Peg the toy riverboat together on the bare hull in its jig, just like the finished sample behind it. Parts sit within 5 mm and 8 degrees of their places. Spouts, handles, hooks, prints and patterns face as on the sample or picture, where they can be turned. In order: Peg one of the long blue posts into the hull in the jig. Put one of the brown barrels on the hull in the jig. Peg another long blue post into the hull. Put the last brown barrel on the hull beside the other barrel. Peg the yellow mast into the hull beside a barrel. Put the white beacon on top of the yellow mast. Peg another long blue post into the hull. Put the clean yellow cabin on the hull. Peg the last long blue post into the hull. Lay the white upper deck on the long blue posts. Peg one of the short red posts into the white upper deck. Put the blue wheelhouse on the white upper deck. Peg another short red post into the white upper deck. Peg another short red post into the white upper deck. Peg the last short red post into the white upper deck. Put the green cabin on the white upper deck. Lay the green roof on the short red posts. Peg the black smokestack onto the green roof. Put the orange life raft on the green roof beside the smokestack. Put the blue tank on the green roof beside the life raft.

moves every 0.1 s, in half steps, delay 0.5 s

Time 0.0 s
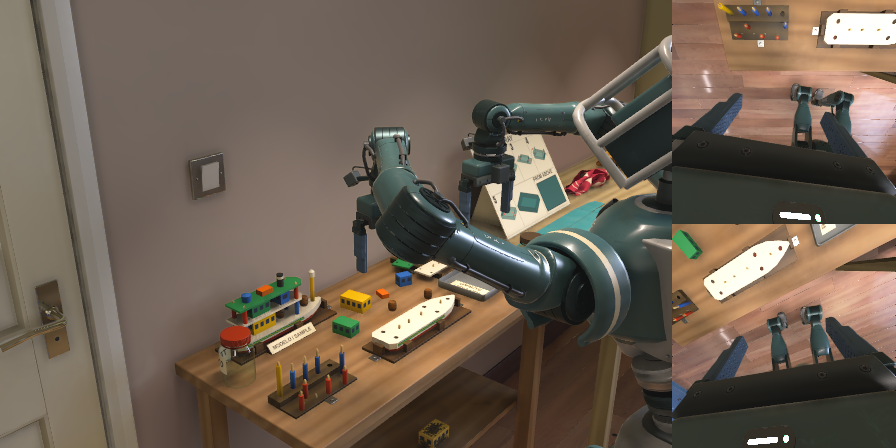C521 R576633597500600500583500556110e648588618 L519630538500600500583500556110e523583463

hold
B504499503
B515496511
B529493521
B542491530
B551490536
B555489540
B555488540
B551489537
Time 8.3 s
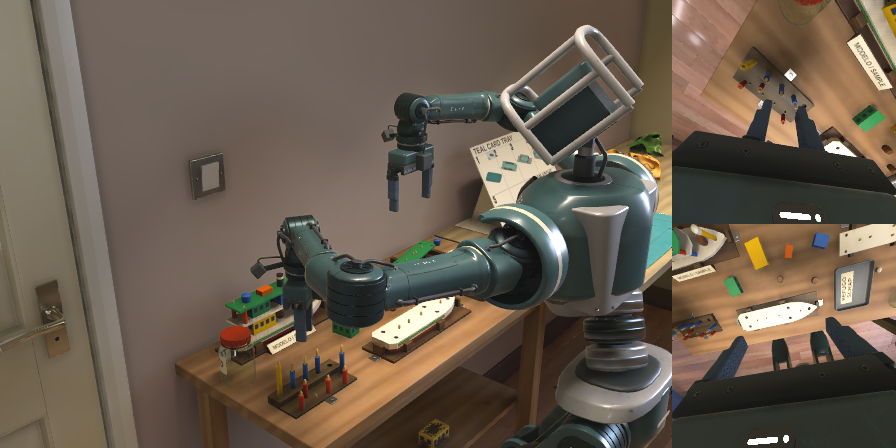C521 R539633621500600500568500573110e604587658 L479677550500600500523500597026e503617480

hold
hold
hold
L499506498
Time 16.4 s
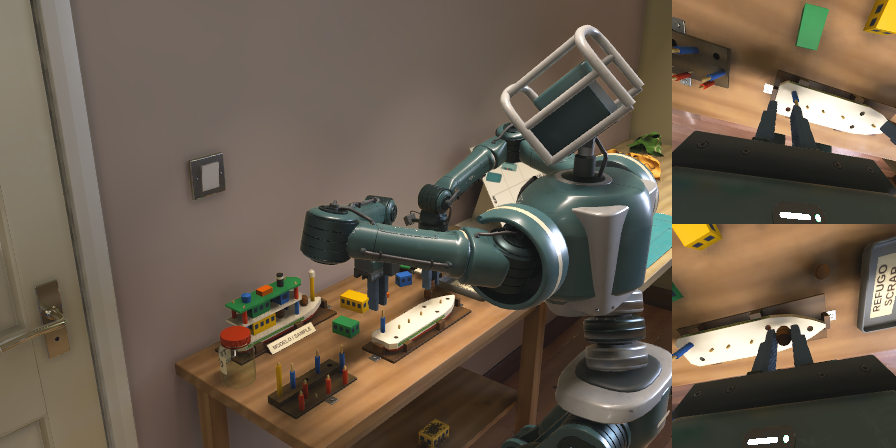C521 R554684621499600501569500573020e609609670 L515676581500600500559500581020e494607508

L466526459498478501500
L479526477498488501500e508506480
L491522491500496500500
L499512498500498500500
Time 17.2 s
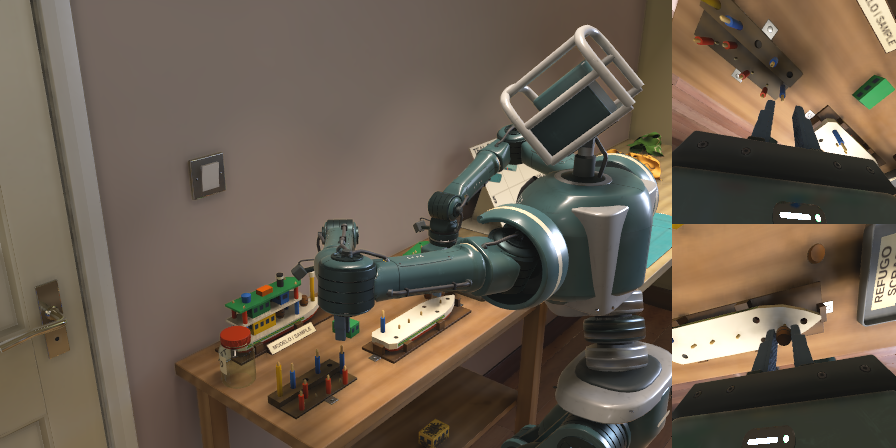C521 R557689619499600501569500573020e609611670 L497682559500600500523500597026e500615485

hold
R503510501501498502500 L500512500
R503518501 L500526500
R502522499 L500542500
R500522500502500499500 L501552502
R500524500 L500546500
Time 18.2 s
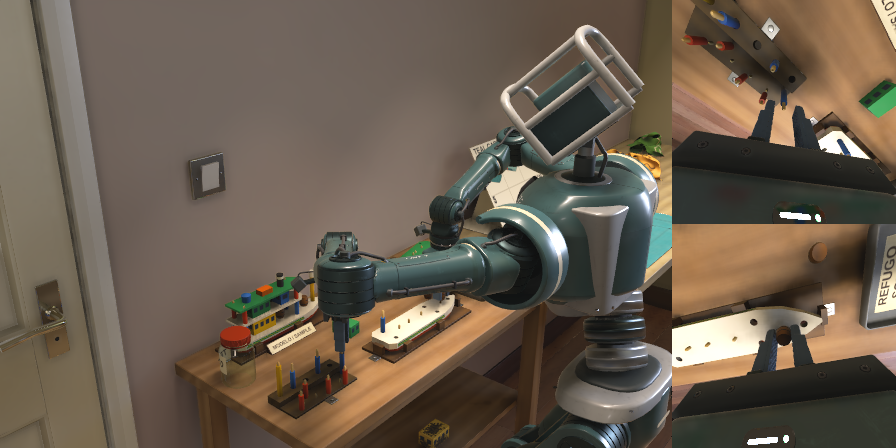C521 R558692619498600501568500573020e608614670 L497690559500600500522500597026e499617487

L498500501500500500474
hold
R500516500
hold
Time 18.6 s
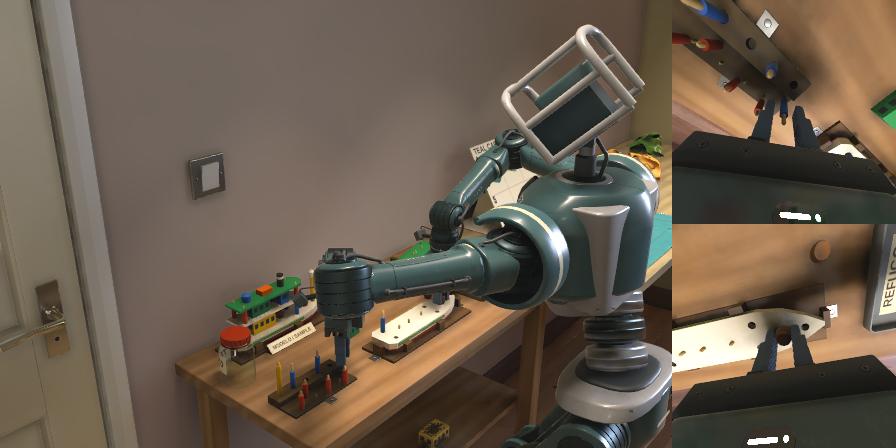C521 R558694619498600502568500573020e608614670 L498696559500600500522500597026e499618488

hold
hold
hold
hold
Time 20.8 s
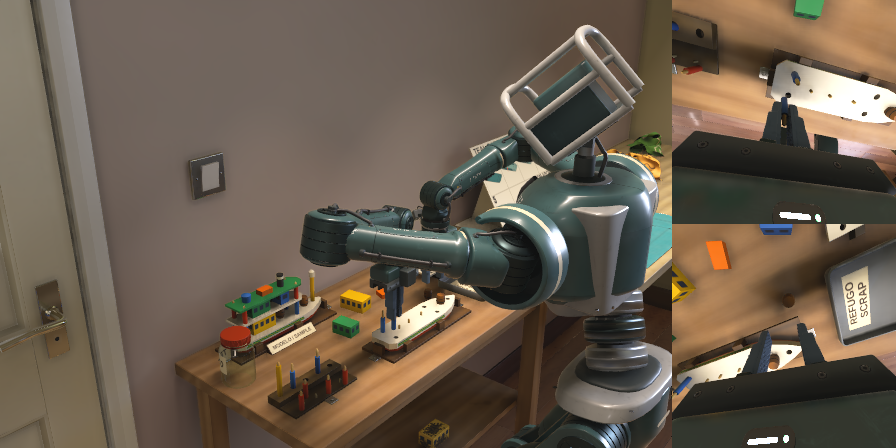C521 R554690641500600501582500557037e618613675 L527683581500600500568500574009e493608517

hold
hold
hold
R500506500 L500510500501500502500
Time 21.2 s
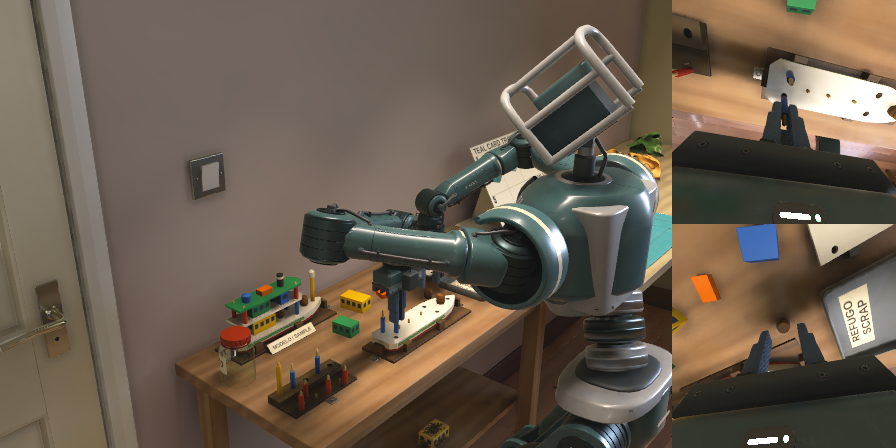C521 R554696645500600500584500554037e618616676 L527685581500600500568500573009e493609518

R500516500500502500500 L499518498
R500528500 L500520500
R500534500 L500520500
R500528500 L500520500
R499518498 L500520500
L500520500
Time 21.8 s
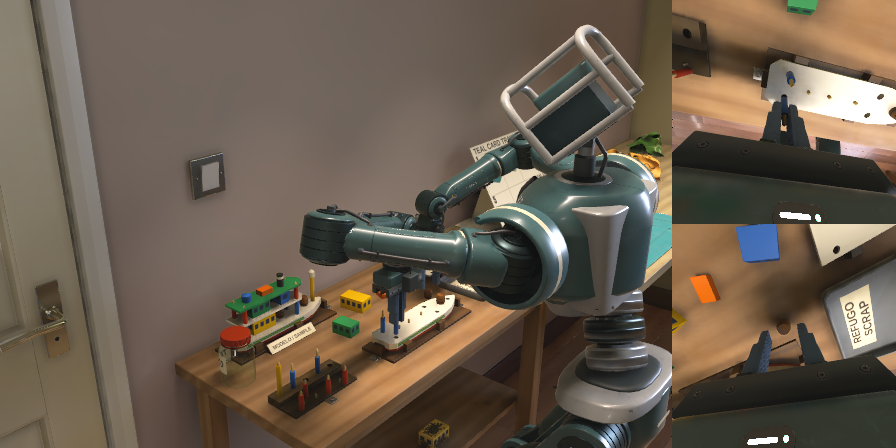C521 R554697645500600501585500553037e618617675 L527687581500600500568500573009e493610518

L500522500
hold
R499502503500500500463
hold
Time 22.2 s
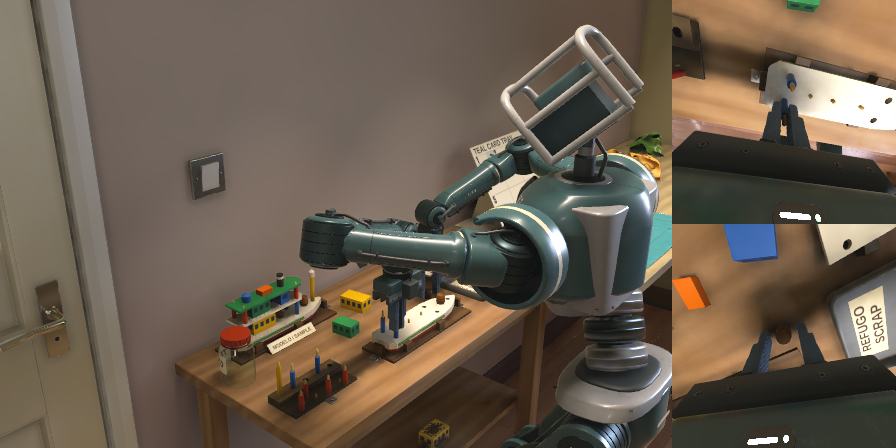C521 R554703644500600501585500553037e617620675 L527690581499600500568500573009e492612519

hold
hold
hold
hold
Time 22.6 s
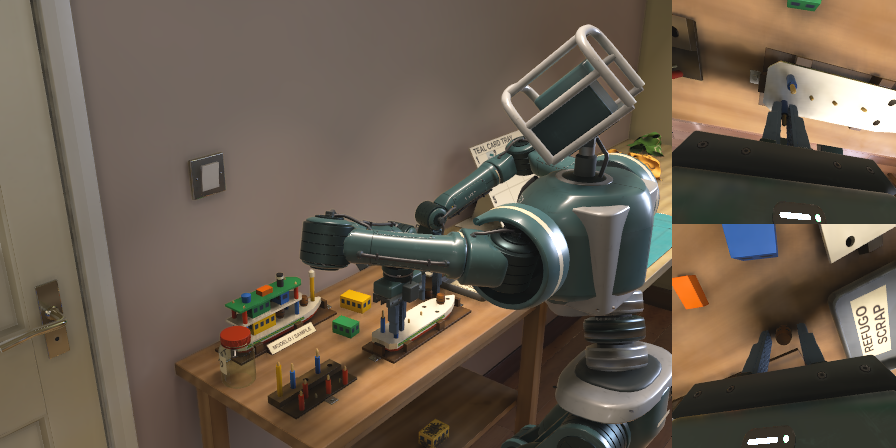C521 R554703644500600501585500553033e617620675 L527691581499600500568500573009e492612520

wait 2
R498494501 L500510500502500499511
R499484498 L500504500
R497472490500498500500 L500498500500500500500
R497464481500496500500 L500492500
R493458465500494500500 L500484500
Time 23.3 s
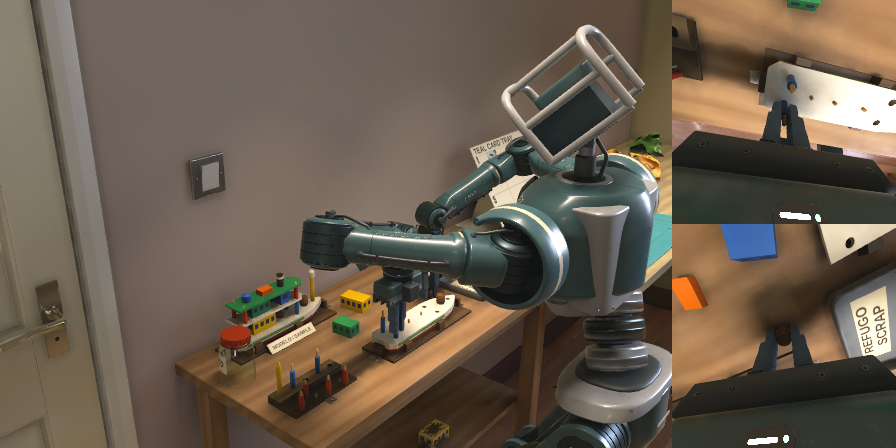C521 R554704645500600501585500553019e617620675 L527691581499600500568500573009e492612520

R489458452500490500500 L498474501
R485462440500488500500e465474480 L499456498
R484468434500488500500 L495442496
R485472431500488500500 L480448483500498500500e508474462
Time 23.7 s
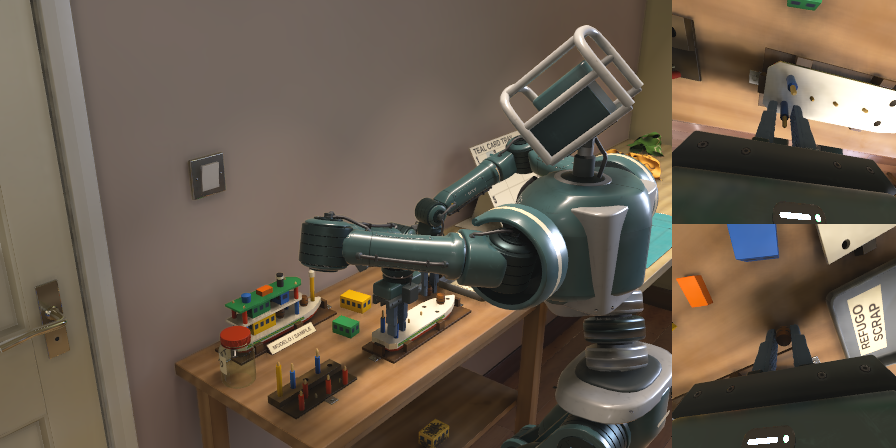C521 R553699643500600501584500554019e617618675 L527691581499600500568500573020e492612520

R486474429500486500500 L460460471500494500500
R483478428500486500500 L439470455500492500500
R482484430500488500500 L423478445500490500506
R484494438500488500500 L414484438500488500500
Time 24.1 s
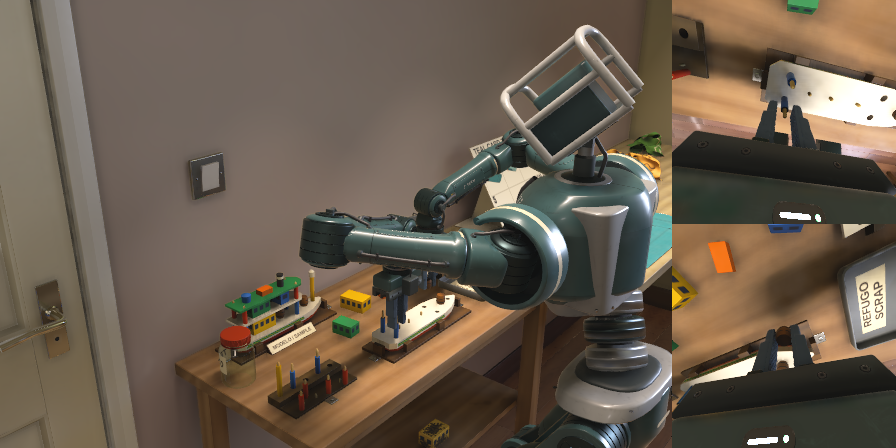C521 R551690632499600501580500560019e610612671 L527684581499600501568500573020e493608516

R487502448498490501500 L414490438498490501500
R493512463498492501500 L414494438498490501500
R495520478 L413496439500488500500
R496522488500498500500 L412496437500488500500
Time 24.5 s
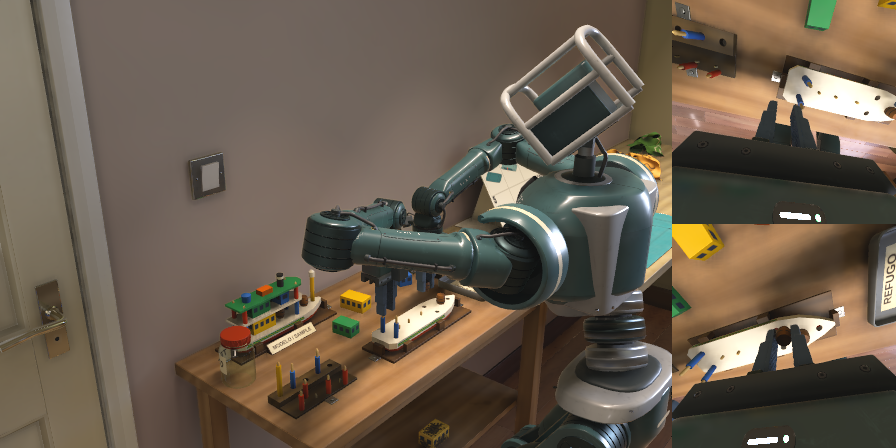C521 R547685616499600501574500568019e600610664 L517675573499600501565500576020e496608499

R500518496 L414500438498490501500
R500510500 L412504437498490501500
L415506440500490500500
L425512446500490500500
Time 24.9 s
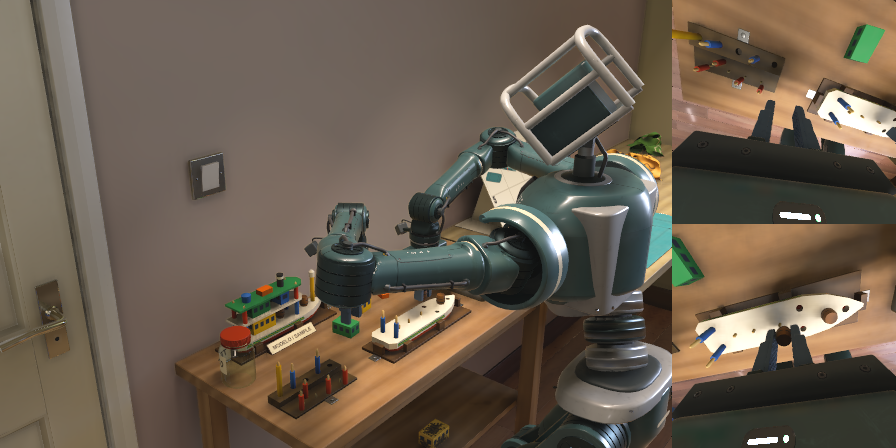C521 R545686606499600501569500573019e594612660 L497673559500600501558500581026e502615482

L437520456498492501500
L461522473
L483522489501498502500
L494514496
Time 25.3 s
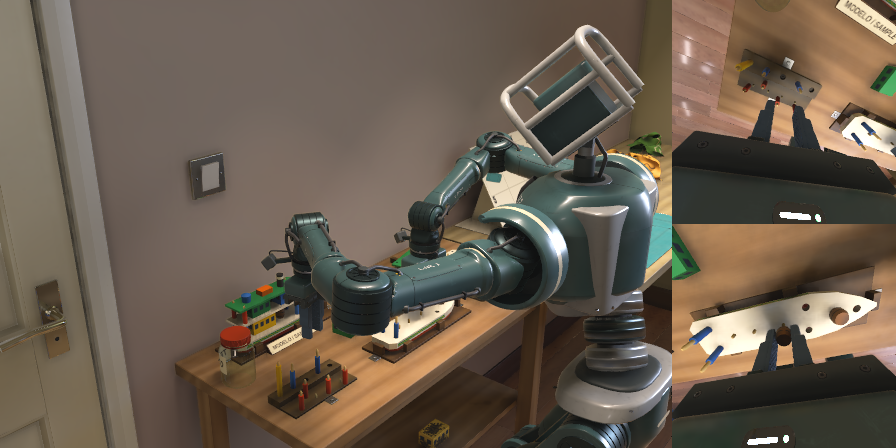C521 R545689605499600501568500573019e594613659 L478673545500600501551499586026e507619474

hold
hold
hold
hold
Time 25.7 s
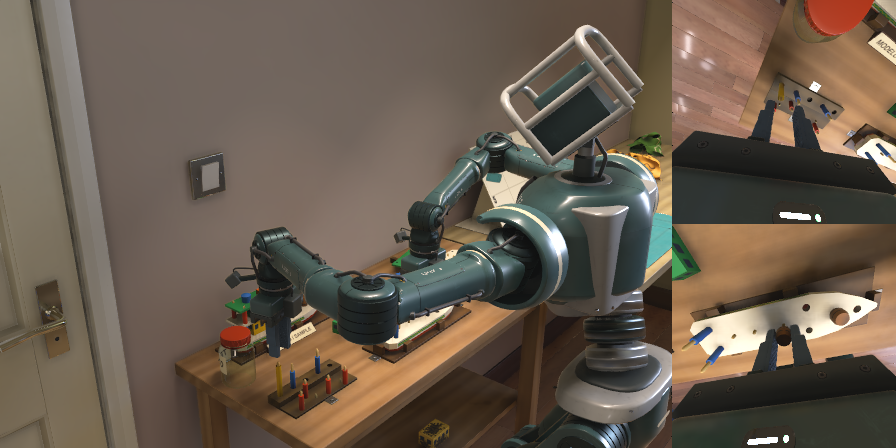C521 R545689605499600501568500573019e594613659 L467677536500600500547500588026e507620473

R500508500 L503510501497500499500
R500518500 L503522501e497494508
R500522500 L501540502e497494508
R500524500 L498548501
R500524500 L500542500
R500524500 L500530500
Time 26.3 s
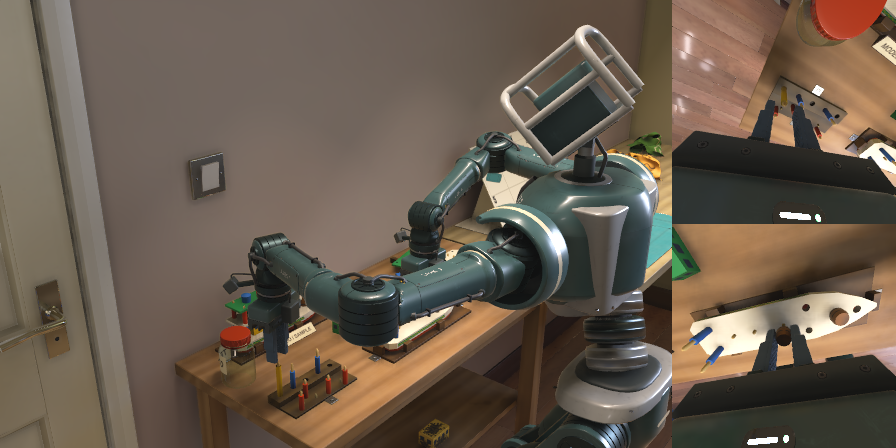C521 R545689605499600501568500573019e593613659 L466679536500600501547500588026e507620473

L500514500
hold
hold
L500500500500498500474
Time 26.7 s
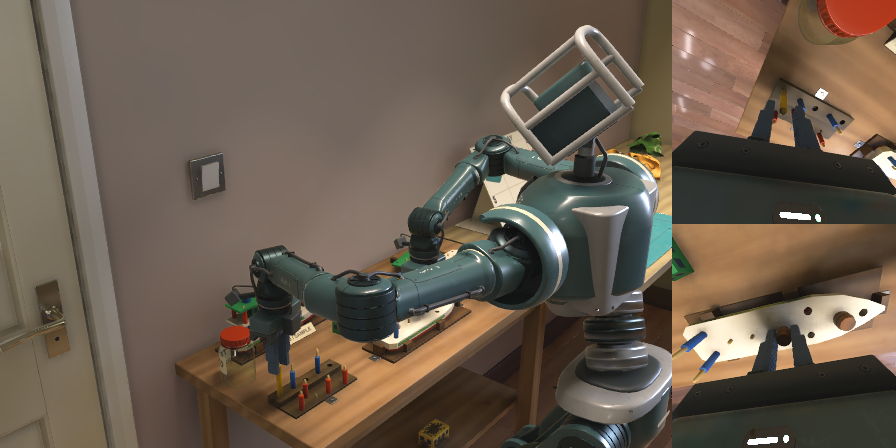C521 R544694605499600501568500573019e593616659 L467687536500600500547500588026e506620475

hold
hold
hold
hold
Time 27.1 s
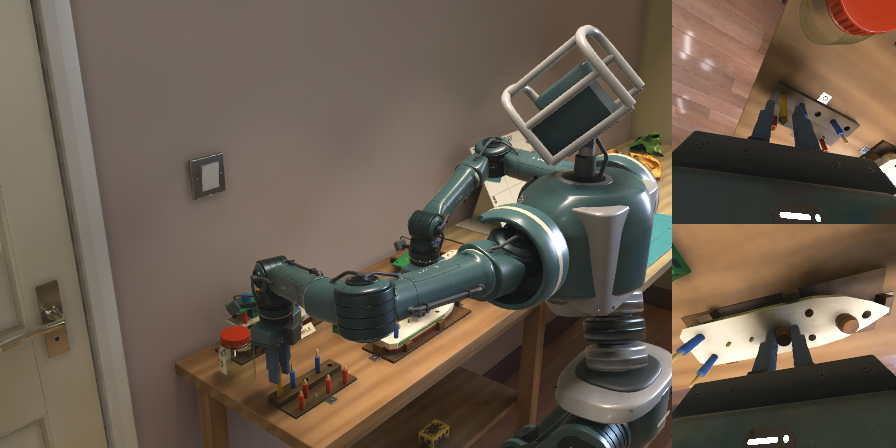C521 R544694605499600501568500573019e593616659 L467690536500600500547500588026e506620475

L498502501
hold
hold
R500508500499500498512 L498490501
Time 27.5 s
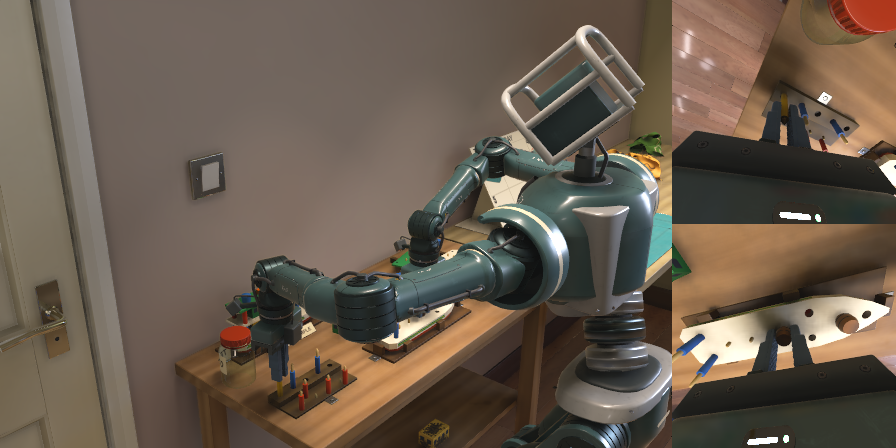C521 R544694605499600501568500573019e593616659 L467690536500600500546500589009e506620475

R500502500 L498474501
R500500500500500500500 L502448504
L505426506500502500500
R500492500 L515418512
R500484500 L525422523500502500500
R501472502 L538438535500504500500
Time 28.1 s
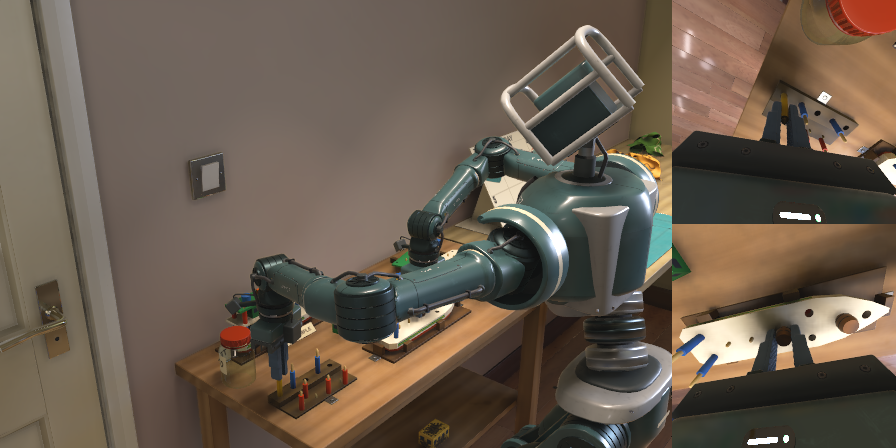C521 R544695605499600501568500573029e593617659 L467688536500600499546501589009e506620474

R503466505500502500500 L550456544
R510470515500506500500 L560476555500504500500
R518476527500512500500e525476519 L569490566499506498500e480476535
R527482544500518500500 L576498569499506498500e478472540
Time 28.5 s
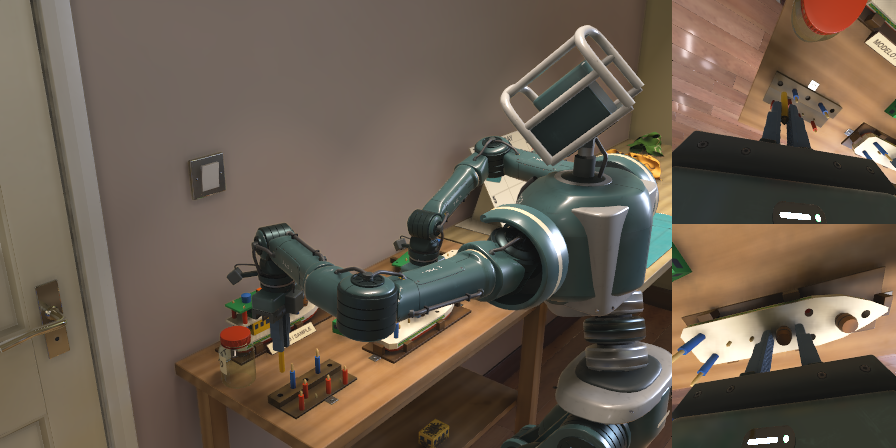C521 R545693605499600501568500573031e593615659 L470670540500600500547500588009e507618474

R535490556500522500500 L577502571502506499500e478470549
R541494562500526500500 L577504571502506499500
R543498566499528498500 L576504569500506500500
R542502568499528498500 L576504569500506500500
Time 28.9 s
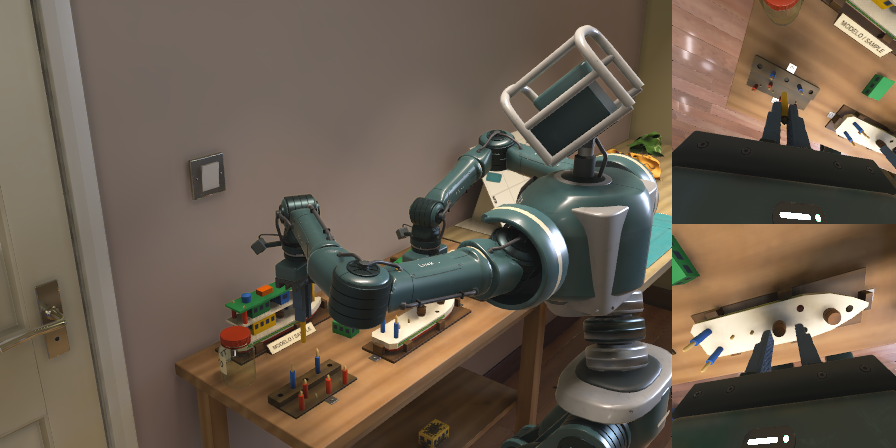C521 R547686608499600501572500570031e597611662 L483664552500600499550500586009e503614480

R542504568500528500500 L577504571502506499500e483470581
R543506566500526500500 L577502571502506499500e487468585
R543506566502526499500 L576502569502506499500e493472591
R543508566502528499500 L576502569502506499500
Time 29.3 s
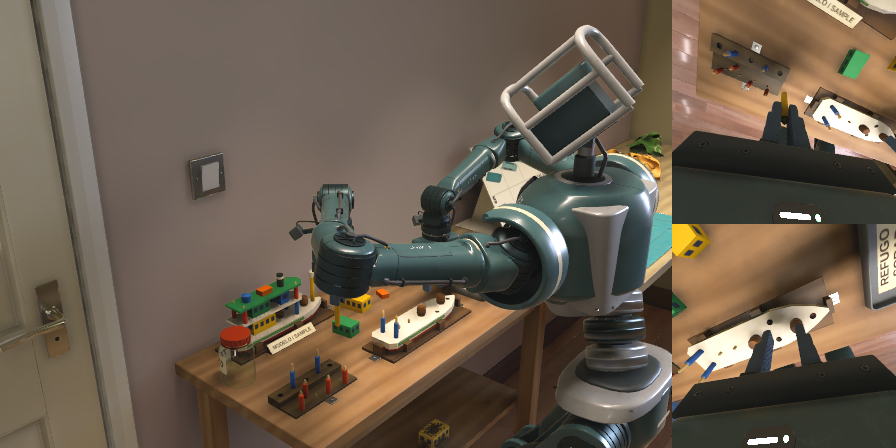C521 R555684622499600501584500555031e610609670 L500664567500600499554501584009e498607493

R543510566499528498500 L577502571500506500500
R541508567499526498500 L577502571500506500500
R542510568500526500500e565504509 L576504569502506499500
R544510568500528500500e566506507 L576504569502506499500
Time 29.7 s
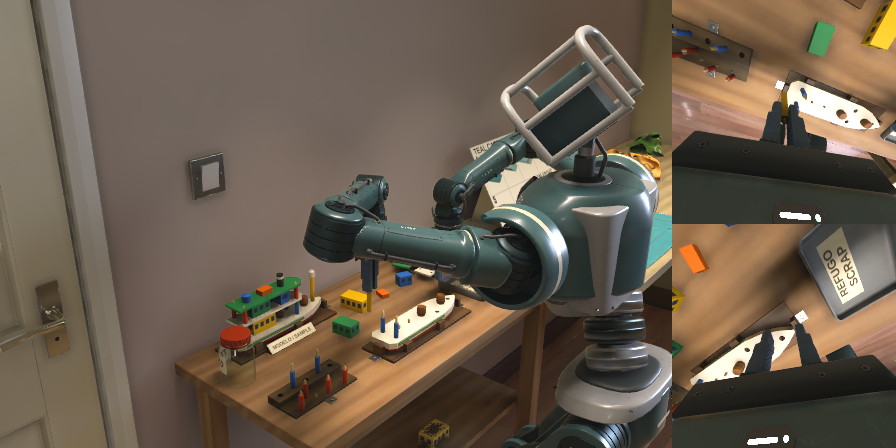C521 R564685637499600501593500536031e625609677 L517665583500600500558500581009e495601512

R543510566500528500500e564506503 L577502571502506499500
R543514566500528500500 L577502571500506500500e543490597
R540514565500526500500 L573506568500506500500e546496591
R539518563500526500500 L569516566502506499500e545508583
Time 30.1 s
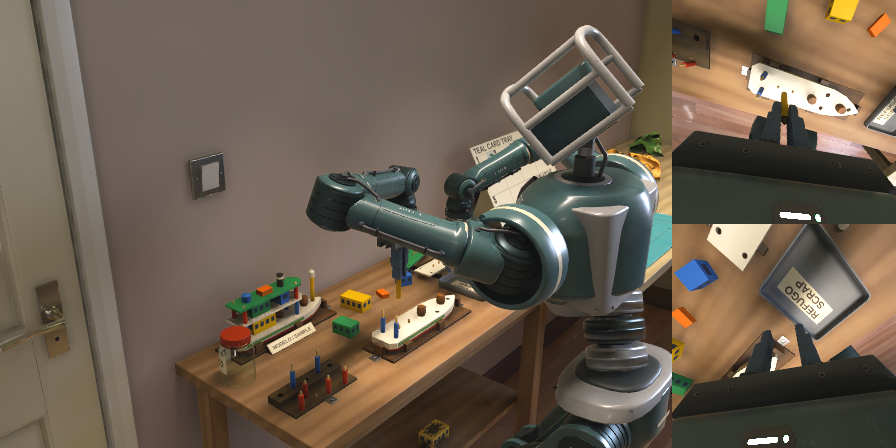C521 R574688652500600500599500516031e641611680 L534665599500600500562500579009e497597535

R538522561500524500500 L563528558502506499500e545516576
R530522550500520500500 L548540545502504499500
R523522536502514499500 L531550529
R512520519502508499500 L514544515502502499500
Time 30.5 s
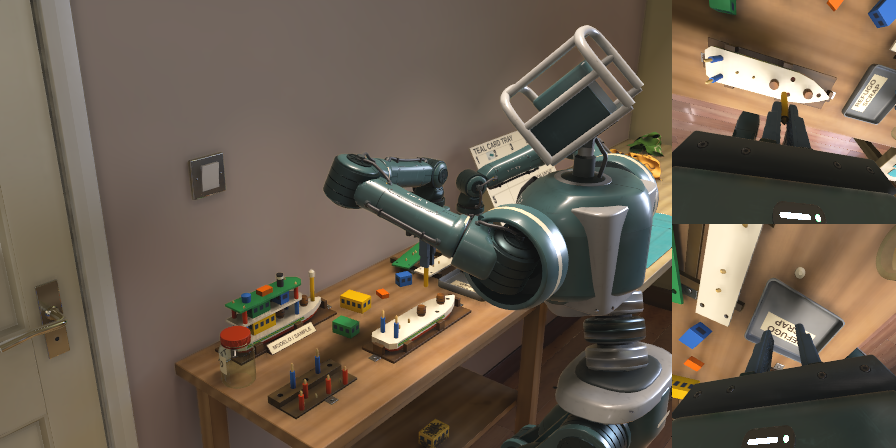C521 R583690667500600500600500494031e654613681 L551666615499600500565501576009e506595557

R504516507500504500500 L505532504
R501508502
L500504500
R500500500
